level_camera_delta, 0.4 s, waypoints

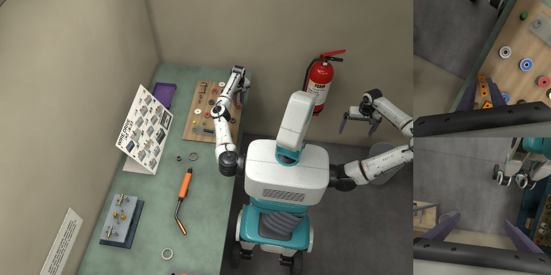R 635 1381 967, 0 100 0, -98 0 19, 128. L 80 1545 1336, 0 100 0, -90 0 -45, 33. Base. Camera 1600, -6 82 57, 100 7 0

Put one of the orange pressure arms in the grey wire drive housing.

R500500500 L500527500 B500500500
